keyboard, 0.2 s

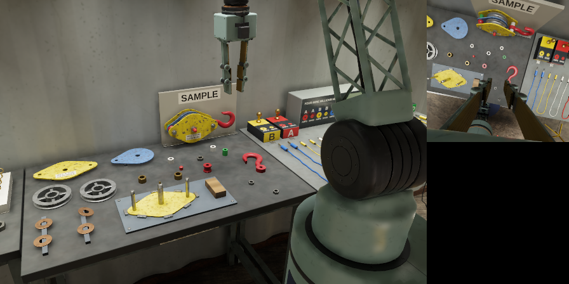R 77 358 1187, 2 100 0, 87 -2 49, 38. Camera 694, 0 44 90, 100 -1 0

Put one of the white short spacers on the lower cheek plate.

> a19 f1 w2 e3
